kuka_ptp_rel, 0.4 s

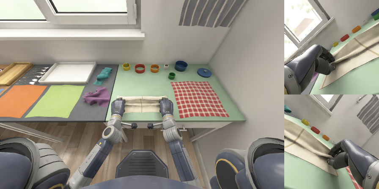R joints 6 -27 -20 116 -48 -18 41, 444 -126 825, 64 0 -76, 76 0 64, 13, tips 15 33 124, 21 61 126, 4 61 125, -13 61 122, -28 63 109. L joints -33 -24 5 116 -60 -33 65, 443 127 825, 64 0 -77, -77 -1 -64, 9, tips 15 -35 124, 21 -58 124, 4 -58 125, -13 -59 122, -28 -59 109. Torso joints 526. Base. Head 0 53. Camera 105 0 1379, 61 0 -80, 0 -100 0

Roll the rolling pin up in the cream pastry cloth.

R: PTP_REL {A1 -0.39, A2 -0.30, A3 0.44, A4 0.45, A5 0.46, A6 -0.04, A7 -0.38}
R: GRIP(22.1)
R: SET_thumb({thumb_x -0.1, thumb_y -1.5, thumb_z -0.2})
R: SET_index({index_x 0.0, index_y 1.8, index_z -0.1})
R: SET_middle({middle_x 0.0, middle_y 2.5, middle_z -0.2})
R: SET_ring({ring_x 0.0, ring_y 2.9, ring_z 0.0})
R: SET_little({little_x 0.0, little_y 1.6, little_z -0.1})
L: PTP_REL {A1 -0.01, A2 -0.24, A3 -0.25, A4 0.43, A5 -0.03, A6 -0.31, A7 -0.08}
L: GRIP(22.5)
L: SET_thumb({thumb_x 0.0, thumb_y 2.5, thumb_z 1.1})
L: SET_index({index_x 1.2, index_y -3.8, index_z 1.1})
L: SET_middle({middle_x -0.1, middle_y -3.9, middle_z 0.2})
L: SET_ring({ring_x 0.0, ring_y -4.8, ring_z 0.0})
L: SET_little({little_x 0.1, little_y -5.3, little_z 0.0})
